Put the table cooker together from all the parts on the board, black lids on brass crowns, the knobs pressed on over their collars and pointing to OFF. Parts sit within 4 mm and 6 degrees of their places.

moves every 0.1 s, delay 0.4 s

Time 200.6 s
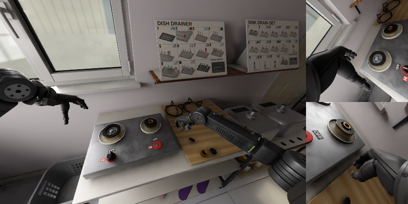C534 R538621360500600501447499585016t513525604i520555605m505553605r492534554l482533548e595577279 L417571335500600500475500403081t513510603i518411604m503410605r489410602l476412586e372559257

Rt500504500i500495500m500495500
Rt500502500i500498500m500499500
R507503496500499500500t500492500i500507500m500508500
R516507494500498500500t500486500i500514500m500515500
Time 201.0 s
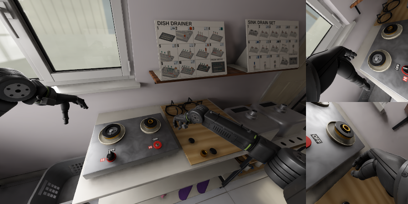C534 R537621360500600501448499585006t513530605i520549605m505548605r492534556l482533550e594577280 L417571335500600500475500403081t513510603i518411604m503410605r489410602l476412586e372559257

R529514490500497500500t500482500i500518500m500519500
R539520487500495501500t500484500i500516500m500516500
R545523485500494501500
R547524484501494501500
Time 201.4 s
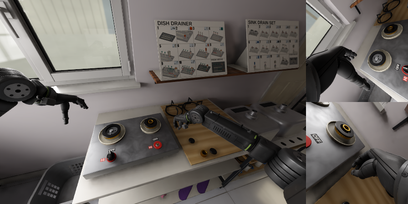C534 R539622359500600501447499585015t513525605i520553605m505554605r492534556l482533550e595577279 L417571335500600500475500403081t513510603i518411604m503410605r489410602l476412586e372559257

R542521486501495500500
R533516489500496500500
R521510493
R510505496
